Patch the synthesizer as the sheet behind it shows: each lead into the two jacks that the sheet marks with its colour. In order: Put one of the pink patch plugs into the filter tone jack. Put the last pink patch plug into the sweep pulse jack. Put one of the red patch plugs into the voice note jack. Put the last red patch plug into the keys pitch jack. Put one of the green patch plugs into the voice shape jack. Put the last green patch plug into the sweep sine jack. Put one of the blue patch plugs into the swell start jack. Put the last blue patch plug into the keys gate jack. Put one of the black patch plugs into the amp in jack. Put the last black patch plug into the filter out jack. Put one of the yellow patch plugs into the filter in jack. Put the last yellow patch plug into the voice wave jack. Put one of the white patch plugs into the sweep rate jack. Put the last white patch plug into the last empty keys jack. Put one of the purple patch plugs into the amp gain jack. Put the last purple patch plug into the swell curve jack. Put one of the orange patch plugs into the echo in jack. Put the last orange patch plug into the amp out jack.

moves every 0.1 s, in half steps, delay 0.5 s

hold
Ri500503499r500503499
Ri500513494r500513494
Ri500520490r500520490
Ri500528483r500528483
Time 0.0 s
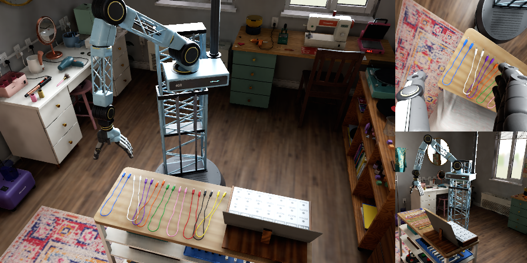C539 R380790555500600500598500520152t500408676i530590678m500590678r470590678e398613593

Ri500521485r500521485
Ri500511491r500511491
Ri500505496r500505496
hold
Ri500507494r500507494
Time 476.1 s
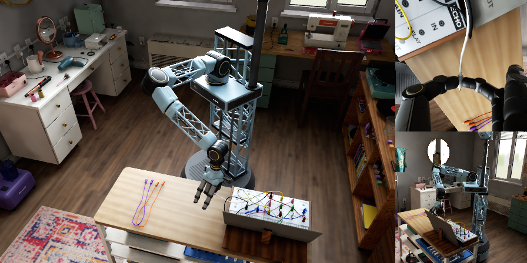C539 R514825518493599489427488433004t500484658i530607671m500511661r470603672e440701590

R530496513462542505500t500517489i500504497m500474482r500497501e533538469
R535496515453538506500
R543496519447530506500t500517488i500504498m500473480r500497501
R547496524443518501500e550554463
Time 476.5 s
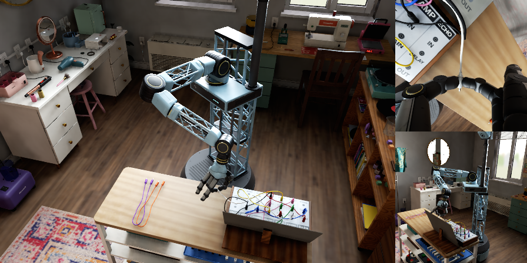C539 R519824520488596474411478460004t500484658i530605672m500511661r470601673e435714592

R547496524444508497500e539560473
R542494523445498490500i500501499r500498501
R541494519446490485500i500498501
R539496520449484482500i500497502
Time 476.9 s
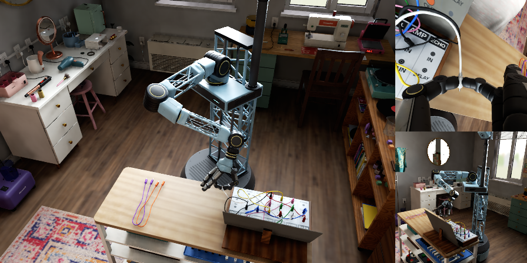C539 R525822522473584453405468497004t500484659i530604672m500511661r470597675e440724587

R535498519452478483500i500496502
R531500516454474485500
R529504515456470484500
R524508515457468486500i500496502
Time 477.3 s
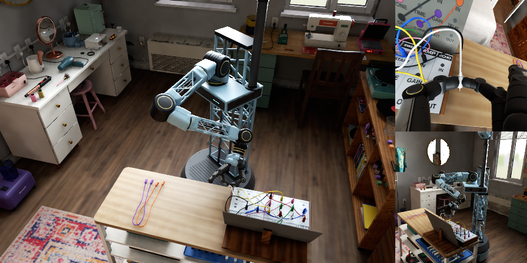C539 R535821526471560426405475517004t500484659i530608670m500511661r470596676e448735581

R517522511462470490500
R511540507470474494500i500496502
R506550504480482497500
R501550502i500497501
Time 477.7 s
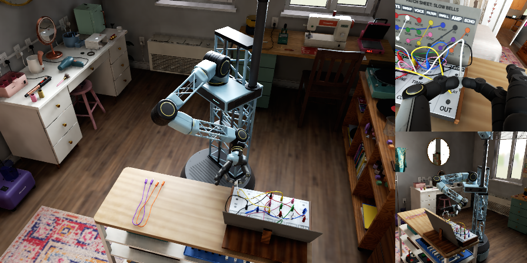C539 R543819529489533406401492509004t500484659i530604673m500511661r470595676e449742581

R498536501
R498520501i500497501
R498508501
R500504500
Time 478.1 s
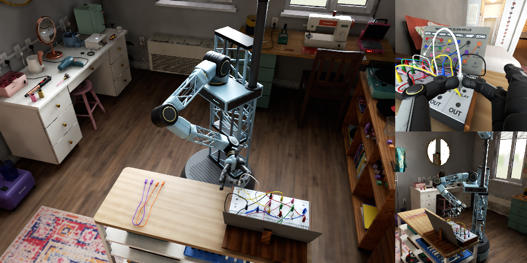C539 R548824531513505401401501487004t500484659i530600674m500511661r470595676e450750582

hold
hold
R499502503
R499508504
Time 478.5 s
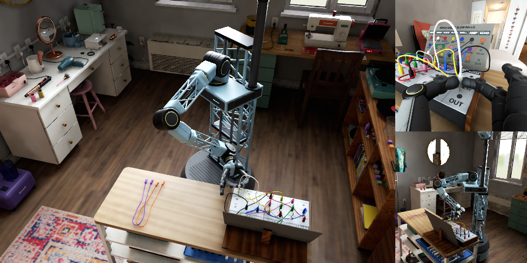C539 R548830531515502401401501485004t500484659i530597676m500511661r470595676e451754583

R499510504
R499510504
R500508500498500501500
R501506496
R500506494
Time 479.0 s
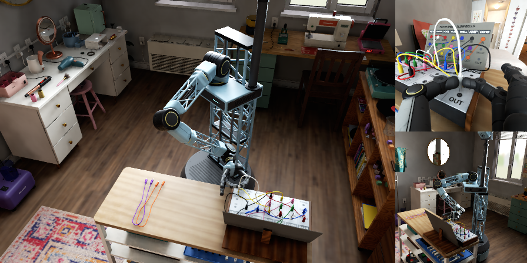C539 R548831531515502401401501485004t500484659i530596676m500511661r470595676e451754583

R501504496
R501504497
hold
R500504500
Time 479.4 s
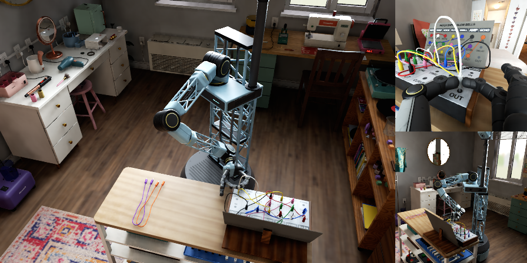C539 R548833532515502401401500485004t500484659i530596676m500511661r470595676e452756583

hold
R500506500
R500510500
R500510500
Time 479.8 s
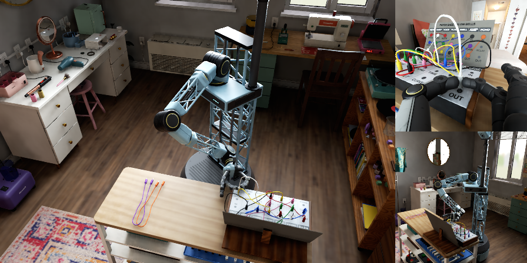C539 R548834531515502401401500485004t500484658i530596676m500511661r470595676e452757583

R500510500
hold
hold
R500504500
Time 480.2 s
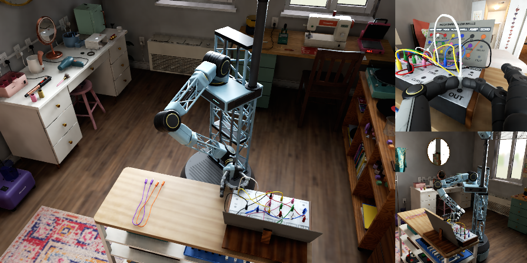C539 R548835531515502401401500485004t500484658i530596676m500511661r470595676e452757583

hold
hold
hold
Rt500514491i500499500m500479486
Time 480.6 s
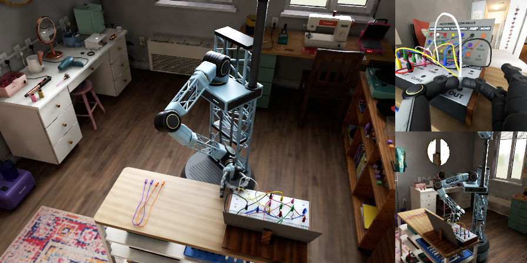C539 R548835531515502401401500485004t500484658i530596676m500511661r470595676e452758583

Rt500505497m500492496
Rt500499500i500501500m500500501
Ri500501500m500501500
R500502500t500499500
Rt500498500m500502500
Rt500496500m500504500
Rt500493500i500509495m500508500r500510495
Ri500517491m500508499r500517491
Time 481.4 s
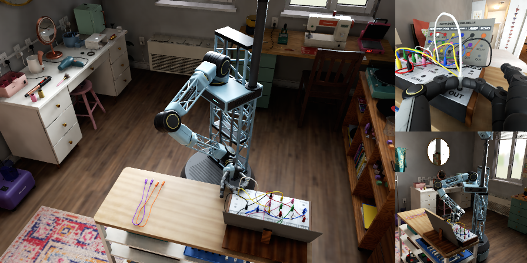C539 R548836531515502401401500485004t500484659i530595676m500511661r470595676e452758583

Rt500497499i500520488m500505499r500517490
Ri500516489r500516489
Ri500511491r500514489
Ri500508493r500511492
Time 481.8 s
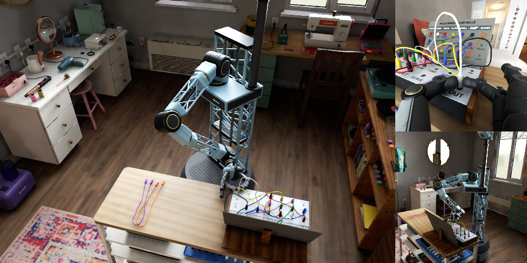C539 R548836531515502401401500485008t500482658i530596676m500513661r470595676e453758583

R500500500504500501500i500505495e502488495
R500500500509502501500i500503497r500503498
R500498500520502503500
R499498498532502506500
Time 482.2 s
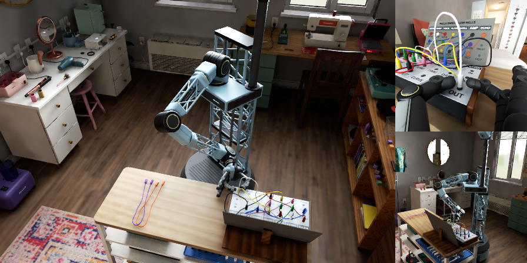C539 R548836531515502401401500485020t500477658i530616664m500520660r470613666e453758583

R499496496541500507500i500501500
R501496497545500507500
R501496497548502508500
R501496497548502508500
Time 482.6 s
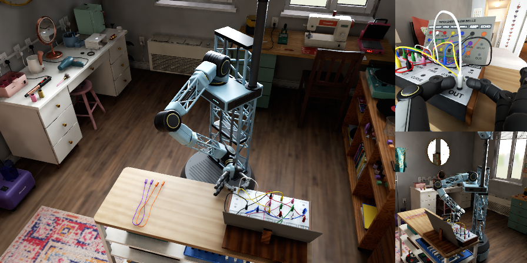C539 R548836531514507401401500486021t500477657i530624657m500521660r470625657e452755582

R501496497548500508500
R501496497548500508500
R501496497548502508500r500501499
R501498497548502508500
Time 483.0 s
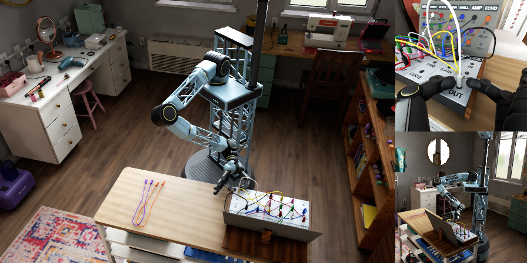C539 R548836531512532406401500487021t500477657i530625656m500521660r470624658e449743582

R499498498546500509500
R499496496544500510500
R499496496541500509500
R501498496539500507500
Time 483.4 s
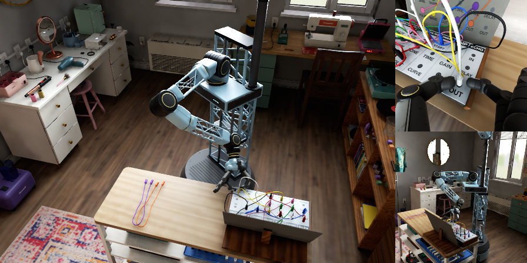C539 R548837531509562422401498488021t500477657i530625657m500521660r470624658e450723579

R499498496539502507500e552440490
R498496494537502508500r500502498e531470493
R498498494537500508500e506508494
R499500496537500508500e501524491
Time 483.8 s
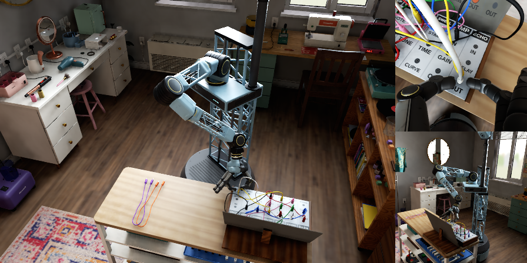C539 R548837531504584446401496488021t500477657i530625657m500521660r470623658e459702575

R499500496539500507500
R499500498532500506500
R501500502520500503500
R499500503
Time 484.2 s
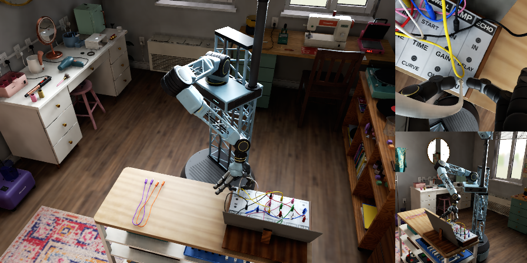C539 R548836531499595470401495488021t500477657i530625657m500521660r470623658e468690574

R498500501503500501500
hold
hold
hold
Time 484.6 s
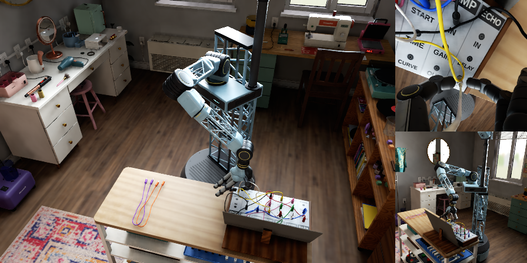C539 R548836531495600495401494486021t500477657i530625657m500521660r470623659e470694571

hold
Rt500502501m500498500r500502498
Rt500505501m500495500
Rt500505500m500495500
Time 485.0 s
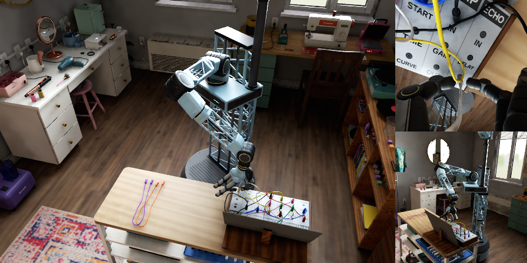C539 R548836531494600499401494486021t500477657i530625657m500521660r470623659e470695571

Rt500505500m500495500
Rt500499500m500495500
Rm500495500
Rt500503498m500494497r500502498
Rt500512493i500496503m500483489r500499501
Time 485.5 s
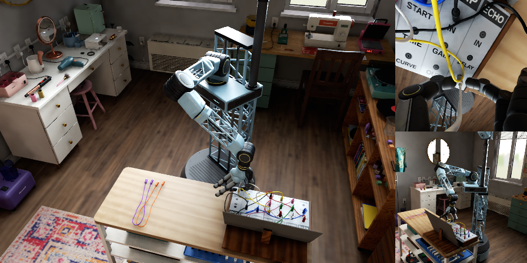C539 R548836531494600499401494486014t500480658i530625657m500517660r470622659e470696571

Rt500519488i500493506m500474481r500495504
Rt500520487i500492506m500473479r500492506
R500496500t500520488i500492506m500472480r500492506
R500494500t500520488i500492506r500492506
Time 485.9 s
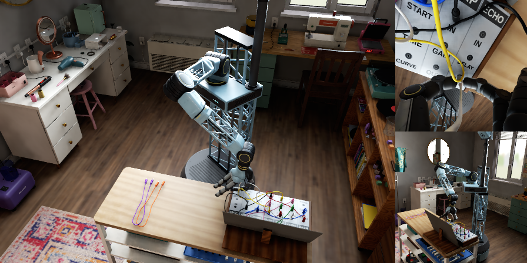C539 R548836531494600499401494486010t500480658i530625657m500513660r470622660e470695571

R500492500i500492505r500492505
R498484501i500492505m500471479r500493505
R498478501i500492505r500495503
R498478501i500492505r500496502
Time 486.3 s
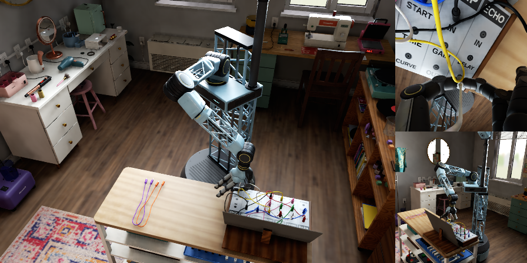C539 R548836531494600499401494486006t500482657i530617663m500511659r470615665e470696571

R500478500i500492505r500499500
R500460500i500493503r500498501
R501436502i500496502r500496502
R501420502500504500500
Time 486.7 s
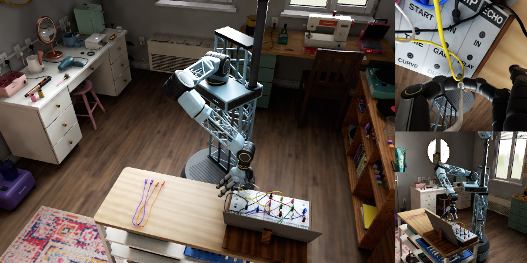C539 R548834531494600499401494486005t500483657i530607670m500512659r470607671e470695571

R506418500500512500500i500497501r500496502
R520426495500528500500
R541442490500544500500r500497501
R574468480500554500500
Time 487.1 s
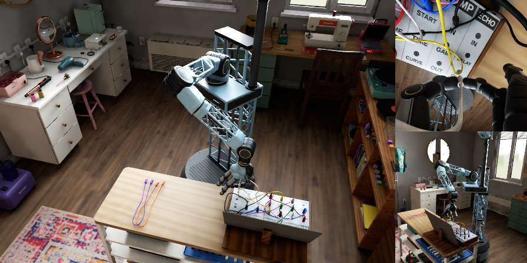C539 R548827531494600499401494486005t500483657i530598675m500512659r470603673e469690573

R601486473500558500500r500497501
R614498470498560501500
R618500468498560501500
R618498468498560501500
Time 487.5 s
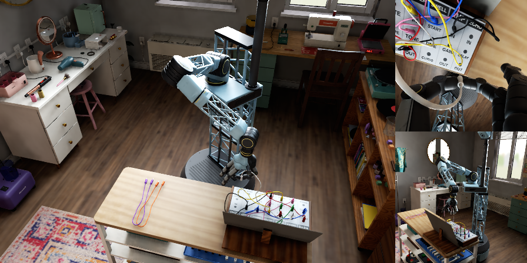C539 R552809530494600500400494506005t500483657i530594676m500512659r470598675e471677577

R619498466498558501500
R620500468498558501500
R618500468496560501500
R618500468496560501500
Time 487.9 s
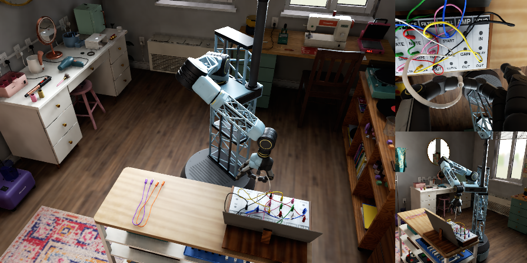C539 R575808523493600502413493548005t500483657i530594676m500512659r470596676e492679568

R618500468497556499500
R616502469497544499500
R604508471498532501500
R579526478498516501500
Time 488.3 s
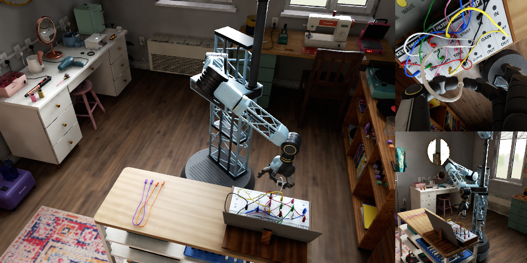C539 R598808517493600504437492578005t500483657i530594676m500512659r470596676e510683564

R548546487497506499500
R519564493
R503572497
R500572500
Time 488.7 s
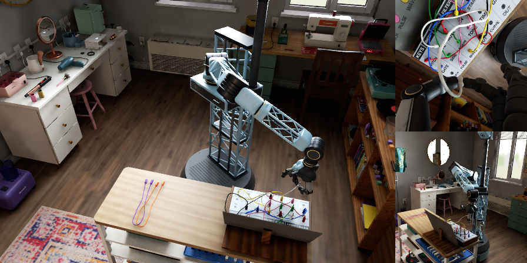C539 R625808510494600506473492596005t500483657i530594676m500512659r470596676e539694561

R498562501
R498540501
R498520501
R500506500
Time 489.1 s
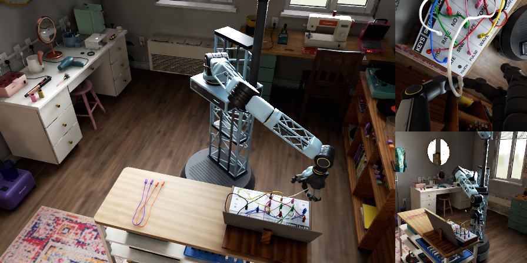C539 R632821508494600506476493597005t500483657i530594676m500512659r470596676e547705561

hold
hold
hold
R498502501
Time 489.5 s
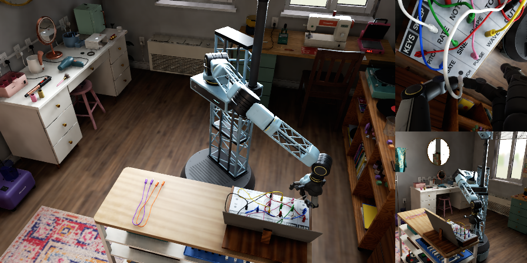C539 R632831508494600506476493597005t500483657i530594676m500512659r470596676e549711560

R499506504
R500510506
R500514506
R499516504
R501514502
R501508502
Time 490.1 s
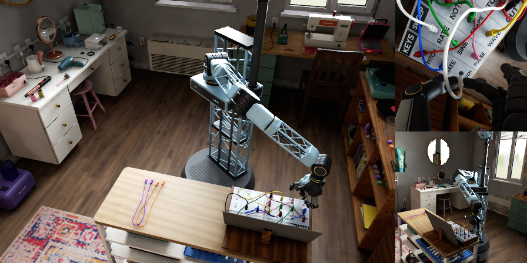C539 R632832508495600505476493597005t500483657i530594676m500512659r470596676e549711560

R499504503
hold
R500502500
hold
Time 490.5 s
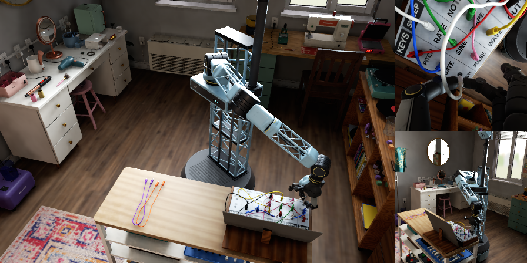C539 R632834509495600505476494597005t500483657i530594676m500512659r470596676e549712560

hold
R500506500
R500512500
R500516500
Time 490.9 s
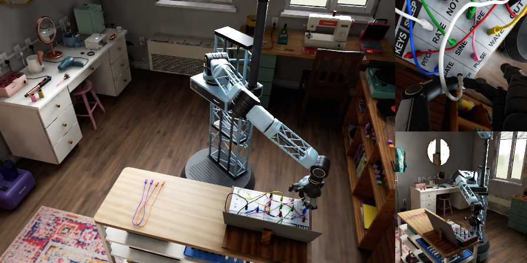C539 R632835509495600505476494597005t500483657i530594676m500512659r470596676e549713560

R500518500
R500516500
R500520500
R500524500
R500528500
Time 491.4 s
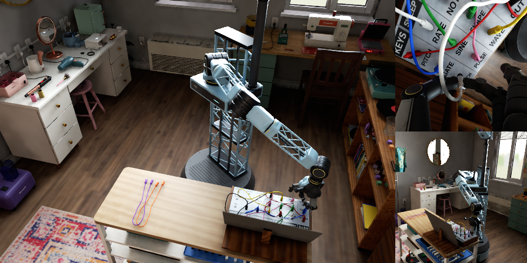C539 R632836509495600505476494597005t500483657i530594676m500512659r470596676e549714560

R500524500
hold
R500512500
R499504503
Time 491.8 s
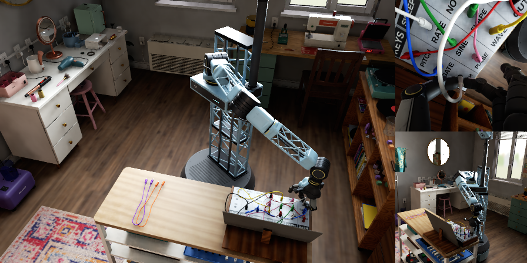C539 R632838509495600505476494597006t500484656i530594676m500513659r470596676e550715560

R499502503
R499500503t500514492m500476485r500499500
Rt500505498m500491496
R499500503t500500499m500499500r500501500
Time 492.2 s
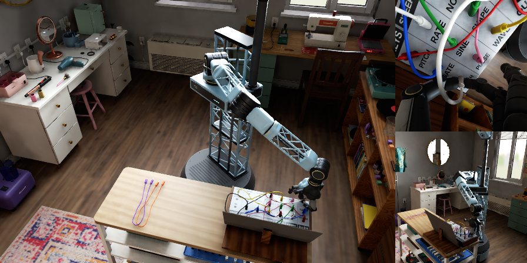C539 R632839508495600505476494597006t500484656i530594676m500513659r470596676e550716560

Rt500499499m500501500r500501500
hold
Rt500499500m500501500
Rt500498500m500502500
